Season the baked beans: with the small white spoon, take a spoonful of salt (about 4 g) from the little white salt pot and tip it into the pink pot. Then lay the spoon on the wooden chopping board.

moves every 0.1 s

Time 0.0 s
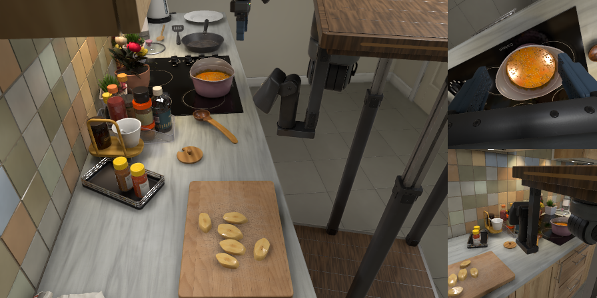C538 R515614577500600499483499402094e604573576

R501498499
R498498495500498500500
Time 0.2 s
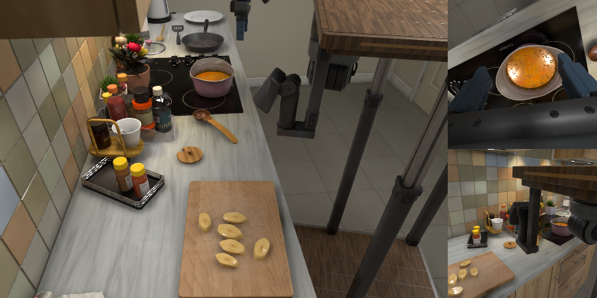C538 R515614577500600499483499402094e604573576

R494499490501496500493
R487500482501493500500
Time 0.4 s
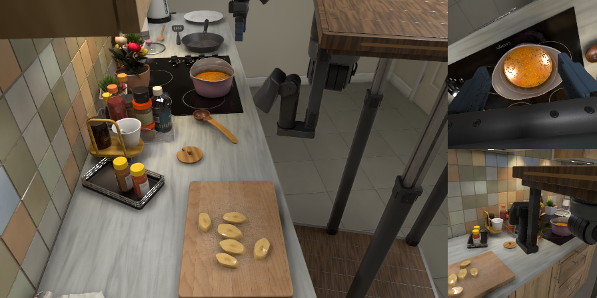C538 R513614575500600500487500401094e602573576

R480500474501489501486
R473501466501485501500e468506508
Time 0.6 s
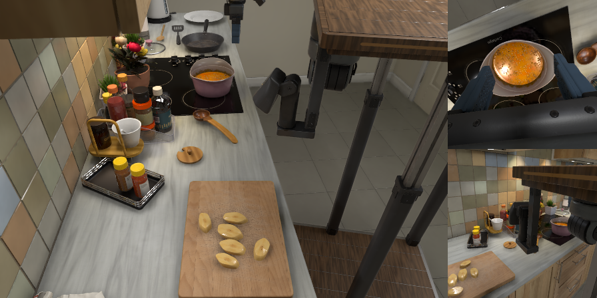C538 R508614568500600501496501400080e598573577

R468501460502482500490e460504508
R465501456502480500500e454500505
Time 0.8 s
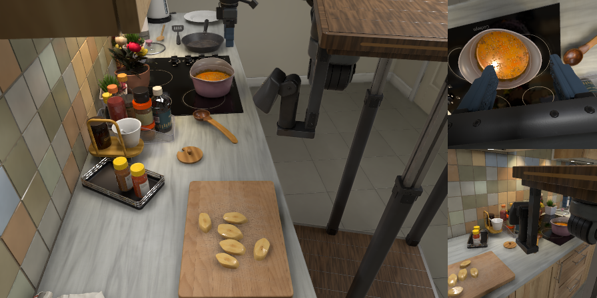C538 R500615559500600502511502401074e589574579

R465501456501480500493e453498502
R465502456501480501500e451498499
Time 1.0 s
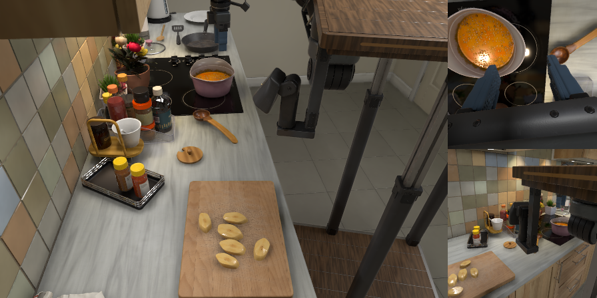C538 R492616550500600503526503403067e579574580

R464502455501480501493e450498496
R464502455500481501500e449499493
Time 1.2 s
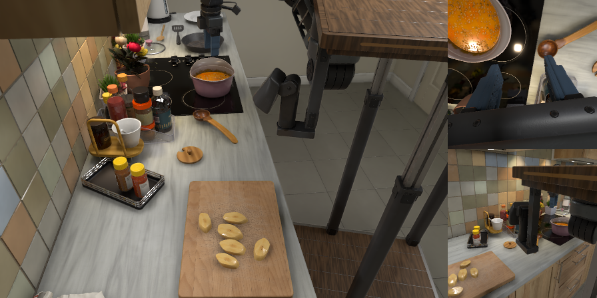C538 R484617540499600503540504408060e568573579

R464501456500481501494e449500491
R464501455501480501500e447501488
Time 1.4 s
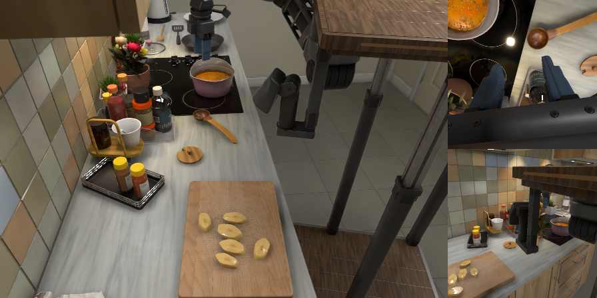C538 R476617531498600503553504415054e556573577

R464502456501480501493e448502485
R464502455501480501500e448503481
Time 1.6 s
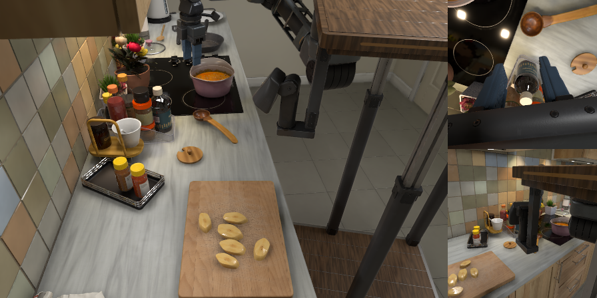C538 R468618521497600504565505424047e545573573

R465501456500481501493e451502478
R464501456500481502500
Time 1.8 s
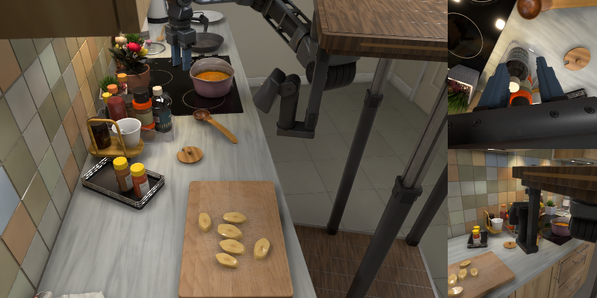C538 R460619511496600503575505435040e534574569

R464501455500480502494
R465502456501480502500e455505470
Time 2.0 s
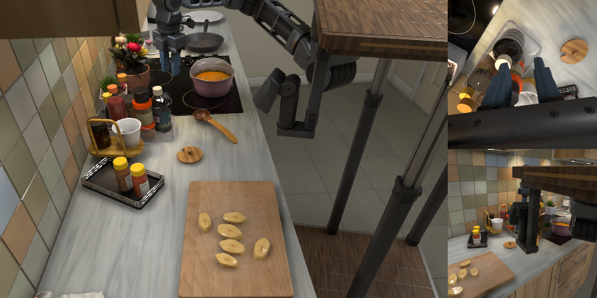C538 R452619501494600503585506447033e523575563

R464502456501480502497e457504467
R464501455500480502500e459505465
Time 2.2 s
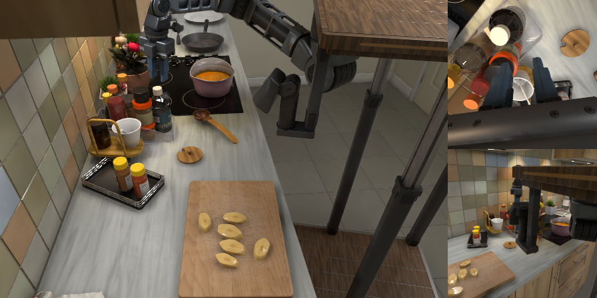C538 R444620492493600502592507460030e514576556

R465502456500481501500e462507464
R465501457500481502500e465506462
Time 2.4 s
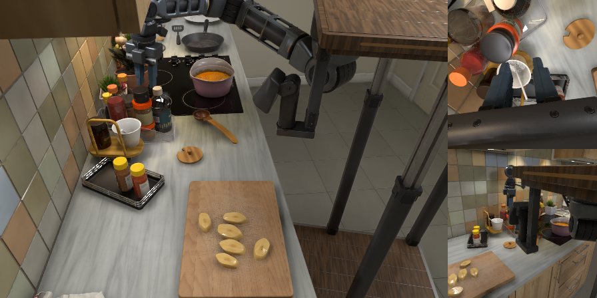C538 R436621482492600501596508474030e505577548

R467501459500482502500e469506462
R471501464500484502500e474506465
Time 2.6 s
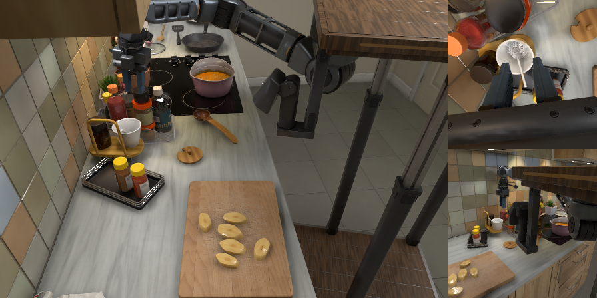C538 R429621473491600500599509487030e498578539

R477501471500487501500e480506471
R483500480500490501500e486504478
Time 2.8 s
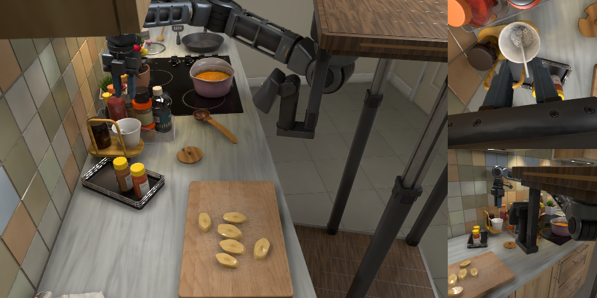C538 R424622467491600499600509497030e493580532

R489499488500494501500
R495498494499497501500
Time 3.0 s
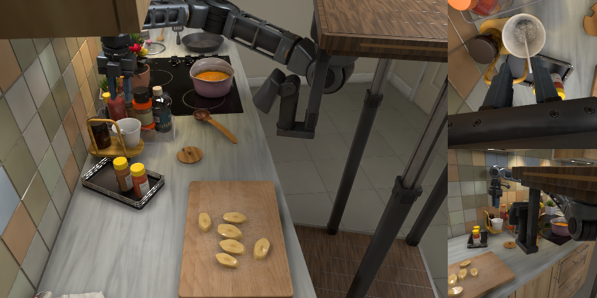C538 R422622465491600499600509501030e491580529

hold
R501498500
hold
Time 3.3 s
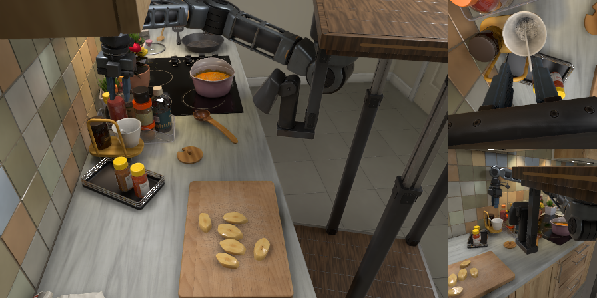C538 R422622465490600498600510501030e491580529

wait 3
R502497501
hold
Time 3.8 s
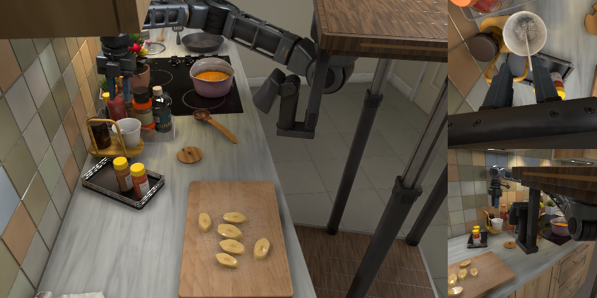C538 R422622465490600498600510501030e491580529

R502497500
hold
hold
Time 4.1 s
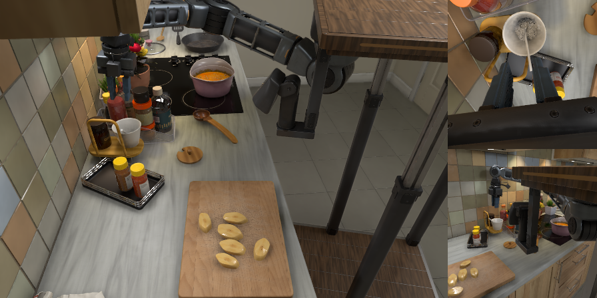C538 R422622465490600498600510501030e491580529

R501504500500500500497
R501510500499500500492
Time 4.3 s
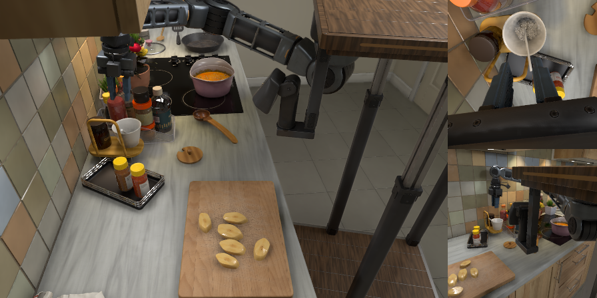C538 R422622465490600498600510501030e491581529

R502517500499499499500
R502521500499499499486
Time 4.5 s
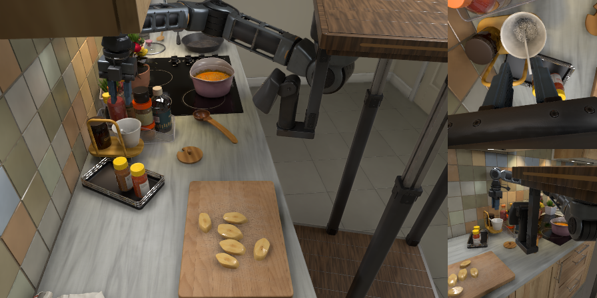C538 R422626465491600497600509501030e491583530

R501525499498499499500e499515505
R501526499497499499490e499515505
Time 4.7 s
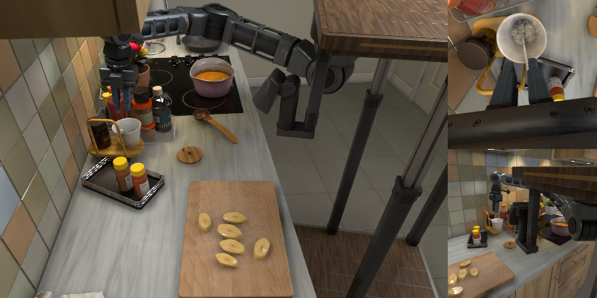C538 R422632465492600496600508502016e491586531

R502524499
R501521499
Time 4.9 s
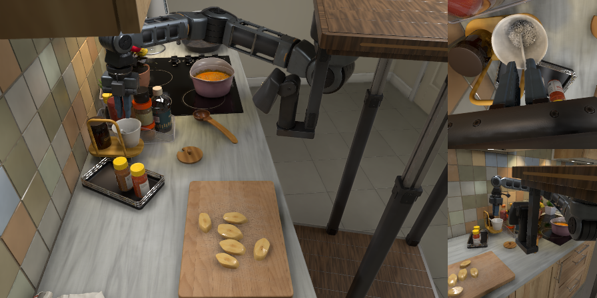C538 R422638464492600494600508502013e490590532

R500517499
R500515499
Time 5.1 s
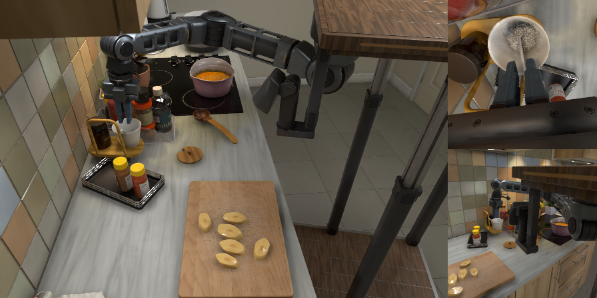C538 R422642464492600494600508502013e490593532

R500514498
R500514499
